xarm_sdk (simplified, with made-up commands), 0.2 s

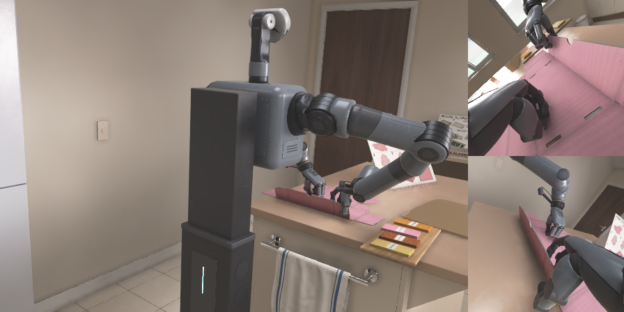R 410 -135 33, 1 24 -97, 67 72 19, 30, tips 17 14 108, 27 78 109, 6 44 75, -13 40 67. L 537 44 -4, 1 -1 -100, 2 100 -1, 0, tips 14 -48 102, 24 -43 103, 6 -43 72, -13 -40 66. Base. Camera -1009 -811 557, 74 63 -22, 65 -75 5
right.set_servo_cartesian([410.2, -135.2, 32.7, 169.0, -8.7, 138.8])
right.set_gripper_position(268)
right.move_thumb(17.3, 14.2, 108.0)
right.move_index(26.8, 78.2, 109.2)
right.move_middle(5.6, 43.6, 74.6)
right.move_ring(-13.1, 40.3, 66.7)
left.set_servo_cartesian([537.4, 44.3, -3.7, -179.2, 0.4, 179.1])
left.set_gripper_position(0)
left.move_thumb(13.6, -48.4, 101.6)
left.move_index(23.7, -42.7, 102.9)
left.move_middle(5.6, -43.2, 72.2)
left.move_ring(-13.1, -40.2, 65.8)
base.move(0.0, 0.0, 0.0)

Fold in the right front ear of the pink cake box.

right.set_servo_cartesian([411.1, -139.3, 28.6, 169.5, -8.8, 139.7])
right.set_gripper_position(266)
right.move_thumb(17.7, 14.2, 108.0)
right.move_index(27.5, 78.4, 109.1)
right.move_middle(5.6, 43.6, 74.7)
right.move_ring(-13.2, 40.3, 66.8)
left.set_servo_cartesian([535.2, 47.6, -24.8, -180.2, -0.4, 179.3])
left.move_thumb(16.9, -43.8, 106.4)
left.move_index(23.7, -48.6, 107.7)
left.move_middle(5.6, -43.5, 73.2)
left.move_ring(-13.1, -40.2, 65.9)
